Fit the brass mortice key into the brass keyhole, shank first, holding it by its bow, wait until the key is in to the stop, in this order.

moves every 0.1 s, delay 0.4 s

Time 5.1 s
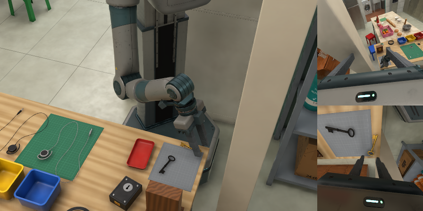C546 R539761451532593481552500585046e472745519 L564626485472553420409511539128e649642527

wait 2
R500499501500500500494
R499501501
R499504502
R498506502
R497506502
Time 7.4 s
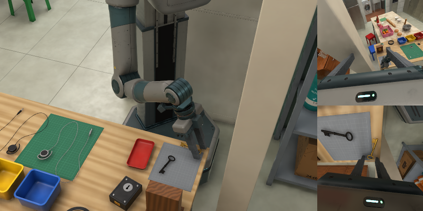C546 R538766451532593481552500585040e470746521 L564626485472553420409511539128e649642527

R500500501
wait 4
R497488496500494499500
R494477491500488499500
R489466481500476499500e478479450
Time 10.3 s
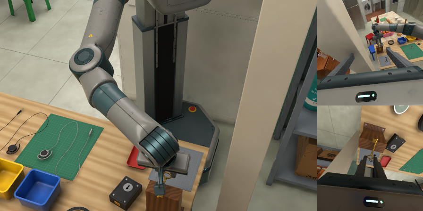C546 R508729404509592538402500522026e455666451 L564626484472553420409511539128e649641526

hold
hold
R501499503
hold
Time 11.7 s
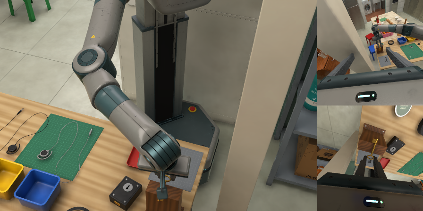C546 R507732404507592538402499519027e456667451 L564626485472553420409511539128e649641526

R501499500493501502500
R501500500486502504500
R502500500479503506500
R502501500474504506492
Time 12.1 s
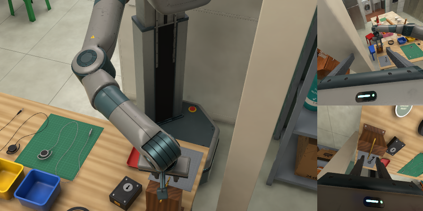C546 R507733404507593537402500519044e456668451 L564626485472553420409511539128e649641526

R502501499470504507500
R502502498468504508500
R502503499467504508500
R502504499467504508500
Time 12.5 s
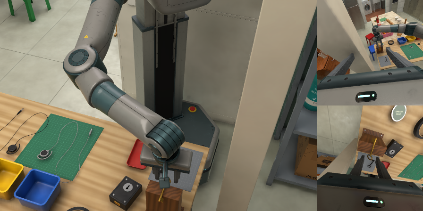C546 R507733404503597525402498520044e450668452 L564626484472553420409511539128e649642526

R502504500468504508500
R502503500470504507500
R502502500473504507500
R502502501476503506500
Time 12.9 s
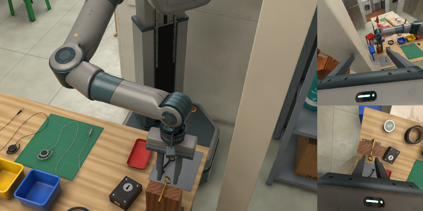C546 R508735403493599486404497526036e439669455 L564626485472553420409511539128e649642527

R501501501484502504500
R500500501491501502500
hold
hold
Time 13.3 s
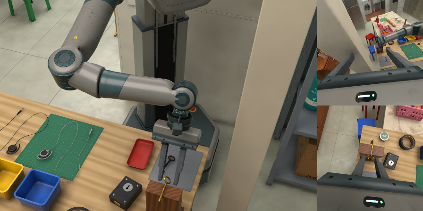C546 R508736402484588455405499532036e437672457 L564626485472553420409511539128e649642526

hold
hold
hold
hold
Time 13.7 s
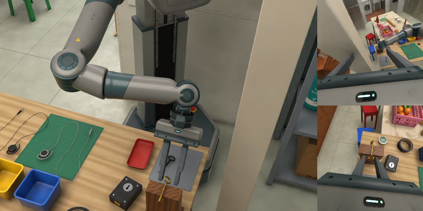C546 R508736402481582445406500533036e438674457 L564626485472553420409511539128e649642526

hold
hold
R500499501500500500473
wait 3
R501498502500500500492
hold
R501497502
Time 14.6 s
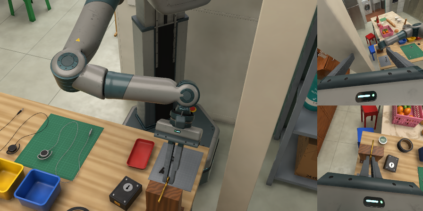C546 R508737402481582446406500533008e438675457 L564626485472553420409511539128e649642526

R500491501
R500483503
R504479513
R509481526
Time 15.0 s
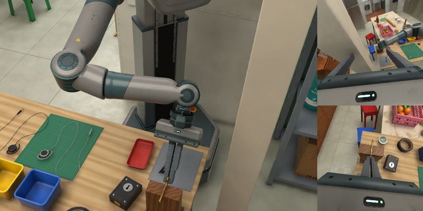C546 R508736402481582446406500533004e438675457 L564626485472553420409511539128e649642526

R514488541
R517497550e514497495
R515513546501500500500e515501496
R512528535e514509499
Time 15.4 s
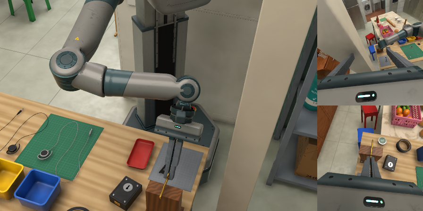C546 R509732404482582446405500533004e438673457 L564626484472553420409511539128e649642526

R506543521e510519503
R502549509
R499542500
R498529496
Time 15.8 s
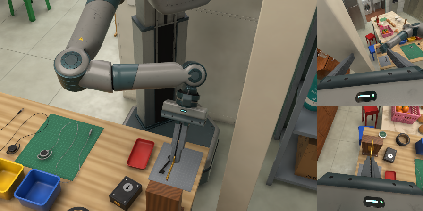C546 R514732418482582445405501532004e441673456 L564626485472553420409511539128e649642526

R498515495
R498506495
hold
hold
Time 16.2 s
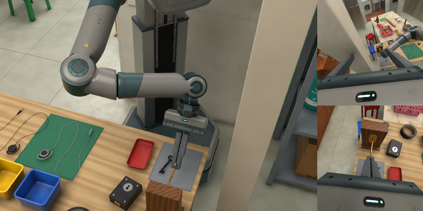C546 R515746421481582447406500533004e443679457 L564626484472553420409511539128e649642526

hold
R500498501
hold
hold
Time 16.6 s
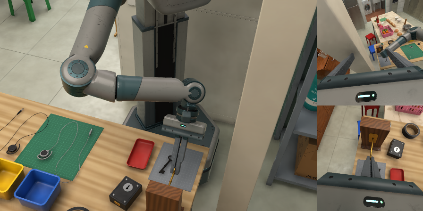C546 R514750419482582446405500533004e443681458 L564626485472553420409511539128e649642526

hold
hold
hold
R500498500
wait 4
R500499500
R499500499
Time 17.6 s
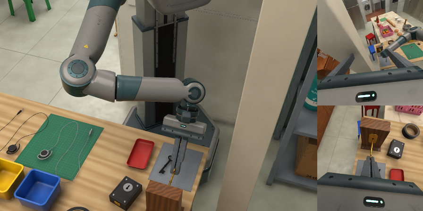C546 R514750419482582446405500533004e442680458 L564626485472553420409511539128e649642526

R498500497
R498500496
R498499494
R498499494
R498498494
R497498494
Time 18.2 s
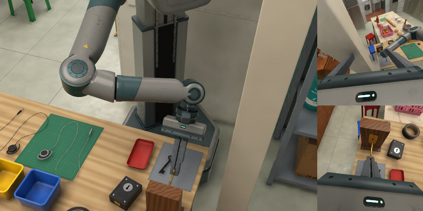C546 R514750418482582446405500533004e442680458 L564626485472553420409511539128e649642526

R497498494
R497498494
R498498494
R498498494
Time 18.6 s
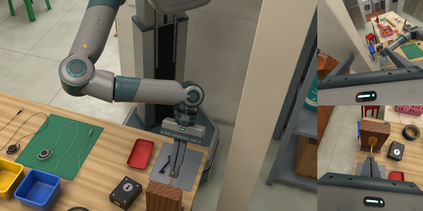C546 R513750416482582446405500533004e442680458 L564626485472553420409511539128e649642526

R498498494
R498499494
R497498494
R497498494
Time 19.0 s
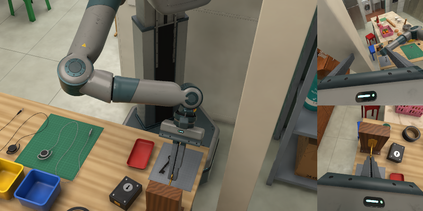C546 R512750414482583447405500532004e441679458 L564626485472553420409511539128e649642526

R497498494
R498498494
R498498493
R497499491
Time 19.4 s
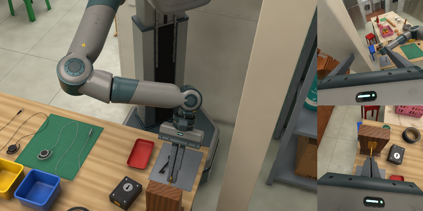C546 R511750411482583447405500533004e441679458 L564626485472553420409511539128e649642526

R500499500500500500500
R500499500499500500500
hold
hold
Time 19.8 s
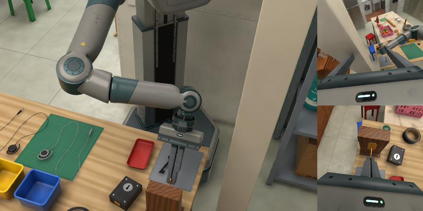C546 R511750410482583447405500533004e440679458 L564626485472553420409511539128e649642527

R499499500
hold
R500499501
hold
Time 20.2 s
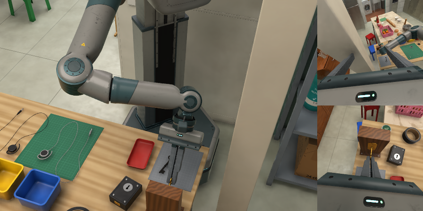C546 R511750410482583447406500533004e440679458 L564626484472553420409511539128e649642527

hold
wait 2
R500499501500500500526
hold
hold
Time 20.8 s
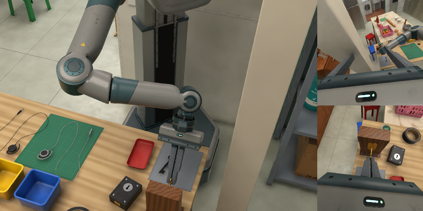C546 R511750410482583447406500533004e440679458 L564626485472553420409511539128e649642526

hold
R501494504500500500520
R502487509499500501500
R505477517
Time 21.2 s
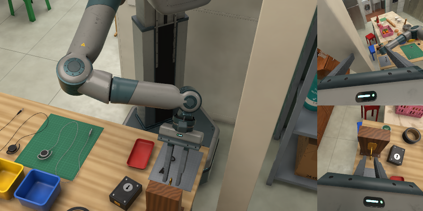C546 R511750410482583447406500533030e440679458 L564626485472553420409511539128e649642526

R508466526
R511458532
R512455535500500500500e511478490
R510462529e511474489
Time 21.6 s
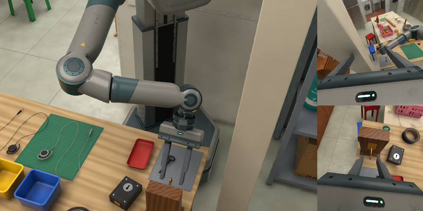C546 R511748411482583447406500533050e440679458 L564626485472553420409511539128e649642526

R506475519
hold
hold
hold
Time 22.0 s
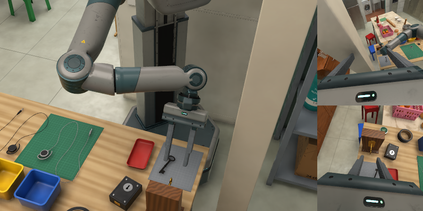C546 R515735421482582446405500532050e442675456 L564626485472553420409511539128e649642526

hold
R500499501
hold
hold
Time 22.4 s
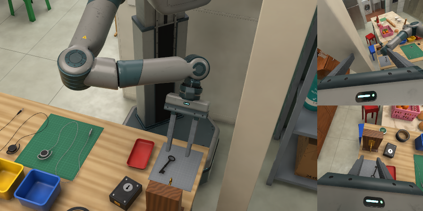C546 R516731424482582446405500533050e444670454 L564626485472553420409511539128e649642526

hold
hold
hold
hold
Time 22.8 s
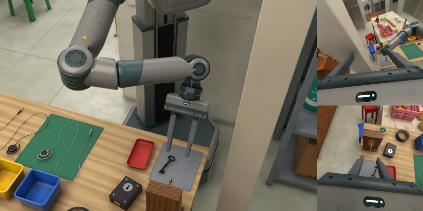C546 R516731424482582446405500533050e444670454 L564626485472553420409511539128e649642526

hold
hold
hold
hold
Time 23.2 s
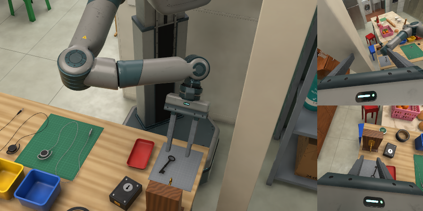C546 R516731424482582446405500533050e444670454 L564626485472553420409511539128e649642526

hold
hold
hold
hold
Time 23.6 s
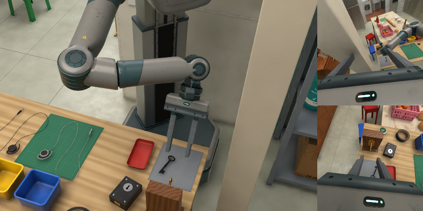C546 R516731424482582446405500533050e444670454 L564626485472553420409511539128e649642526

done
